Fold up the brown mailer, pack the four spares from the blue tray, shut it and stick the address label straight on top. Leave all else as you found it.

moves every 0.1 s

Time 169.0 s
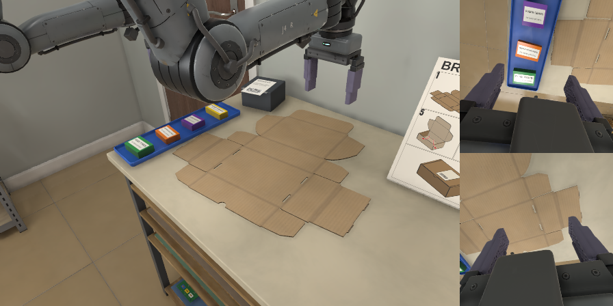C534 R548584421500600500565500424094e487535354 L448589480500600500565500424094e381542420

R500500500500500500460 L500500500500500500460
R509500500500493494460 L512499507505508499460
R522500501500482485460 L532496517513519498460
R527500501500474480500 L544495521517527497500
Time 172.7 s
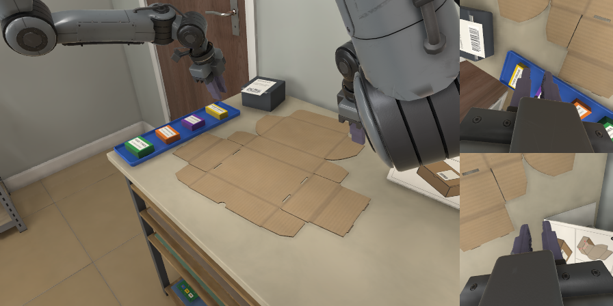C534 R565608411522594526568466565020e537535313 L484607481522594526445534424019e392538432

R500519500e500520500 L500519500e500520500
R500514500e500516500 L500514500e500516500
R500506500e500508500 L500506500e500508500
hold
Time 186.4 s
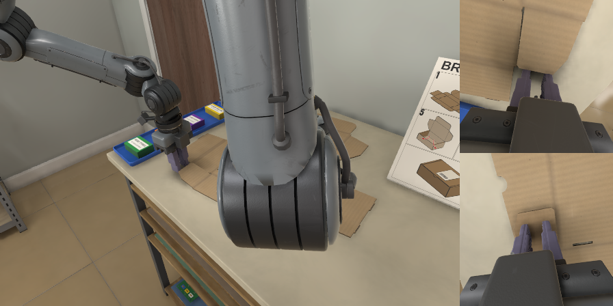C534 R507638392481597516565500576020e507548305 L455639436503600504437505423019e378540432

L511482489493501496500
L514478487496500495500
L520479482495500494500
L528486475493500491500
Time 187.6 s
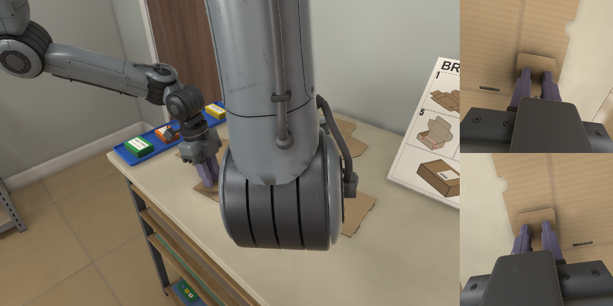C534 R507638392481597516565500576020e506548305 L478637416520597484435500424019e389546424

R501499497500500500500 L494495505501500501500
R513480490498499498500e494499492 L486477513502500503500
R528468481497499497500 L478467521503500504540
R540476473498500497500 L473473529503500503540
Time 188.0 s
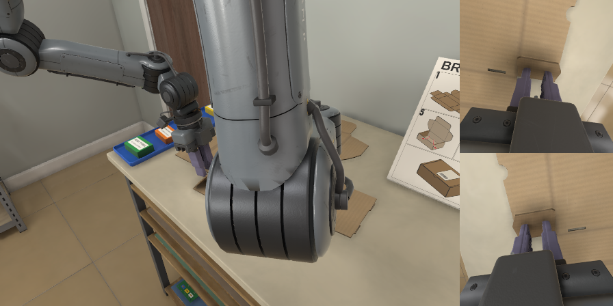C534 R512630388484598514564500577020e504548302 L473629421516598486436500424019e385545425

R550488471497500496500 L484479529502500503540
R559493479493499491500 L513475523503500504540
R567497490491499489500 L544476515503500504540
R571503497492498490500 L561488508502500503540e565510500
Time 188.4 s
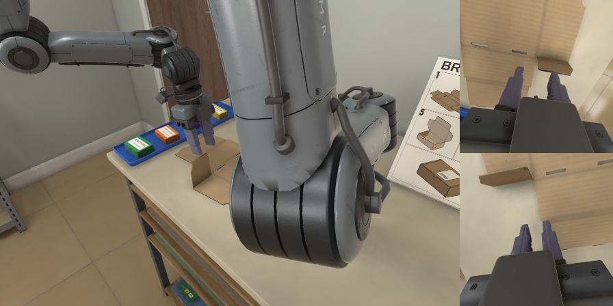C534 R536627379494600505564500577020e512547302 L477619431512599490436500423046e393546428

R567509499493497492500 L563505500501500501540e561504502
R564513500494496493500 L557522493500500500533
R552519501496497495500 L548535492
R531528501498498497500 L538546492500500500500
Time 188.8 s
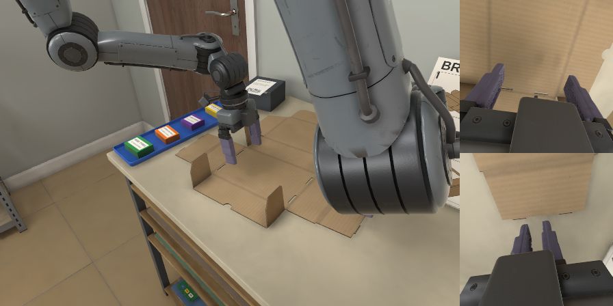C534 R564632378504600496560500580020e530544310 L502627429510599491436500424093e417546429

R512528499 L524543494
R502516499 L508527498
L500513500
L499508500
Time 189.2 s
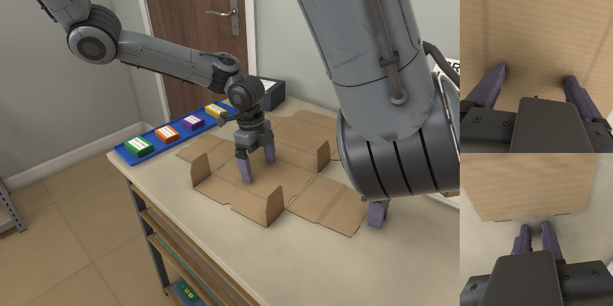C534 R567640378505600496559500581020e534543312 L508639427511599491435500424093e426544430

L499509500
hold
hold
R493501504501500501500
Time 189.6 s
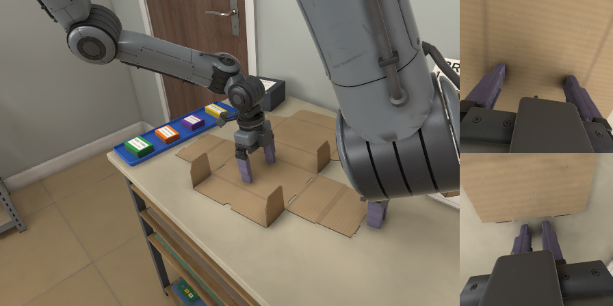C534 R567640378505600496559500581020e534543312 L508639427510599491435500424093e426544430

R487501508504500501500
R489500507513499494500e493498470
R493498504520499488500 L499509500
R492498502517506492500
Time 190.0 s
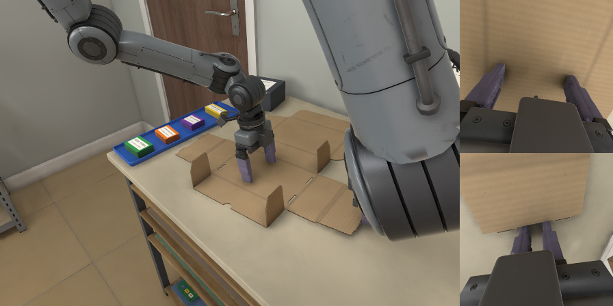C534 R565639379517598515559478578020e532541301 L508639428510599492436500424093e426544430

R492500503508512501500
R493500505495507511500e487511521
R493498506486497519500e494515549
R490489510490494518500
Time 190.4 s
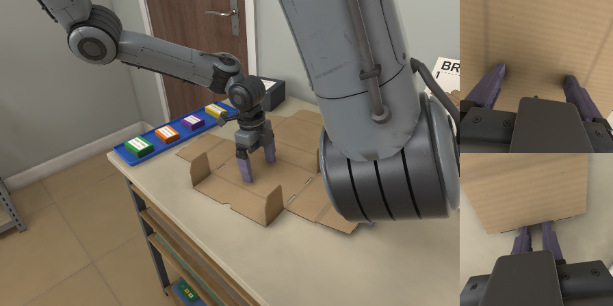C534 R564638380501600504566496575020e529544307 L509639428510599492436500423093e426544430

R487479512500497513500
R482478512508499513500
R479481514513500517500
R474489518518500523500
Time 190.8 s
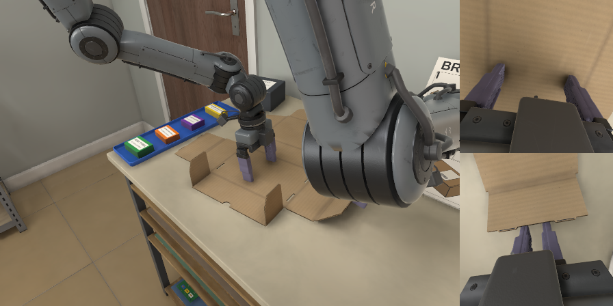C534 R558629385480597517565500576020e527546314 L509639429510599492436500423093e427544430

R473498519521500527500
R480512513517500522500
R488526508510500512500
R491519504505500505500
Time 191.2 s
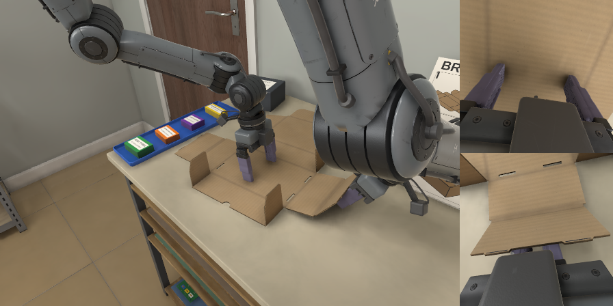C534 R551635391457582536564500577020e531545322 L509639429510599492436500423093e427544430

R495496503
R495482503e490503497
R493480504e491503496
R489481507e496502494
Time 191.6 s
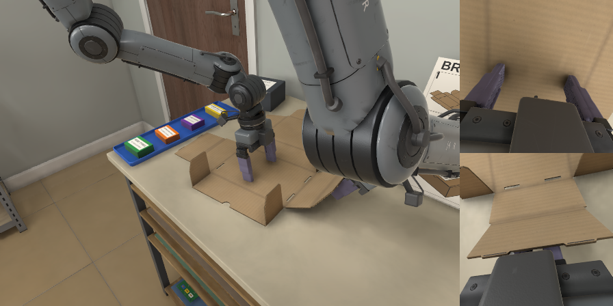C534 R548628393457582537565500576020e529545321 L509639429510599492436500423093e427544430

R487482509e499501493
R483484511e499500494
R481487513e499500496
R480490515500500501500e500500498
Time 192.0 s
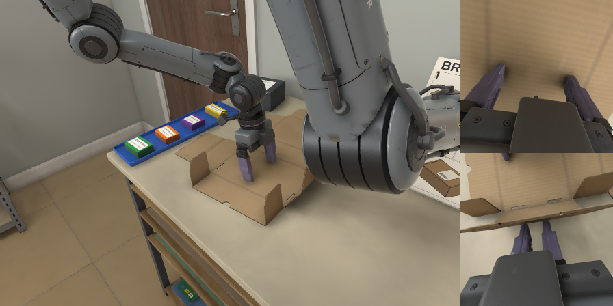C534 R541622399457582537565500576020e528546318 L509639429510599492436500423093e427544430

R480493515e501500500
R480497515e501500501
R480499515500500500540e501500501
R486487510497500496540e509497496
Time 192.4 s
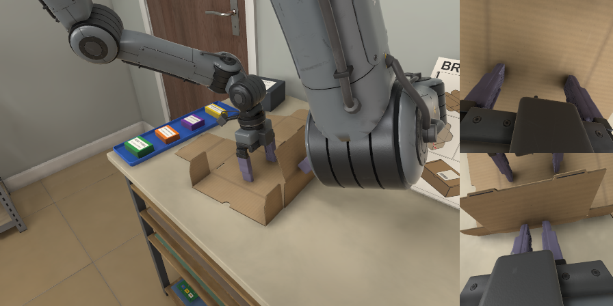C534 R533620406457583536565500576020e528546318 L509639429510599492436500423093e427544430

R494468504494500492540e521491492 L496509495
R499457500492500489540e532485495 L491495499
R498456499490500489540e538481505 L484474504
R488472507490500489540e534483521 L481457512
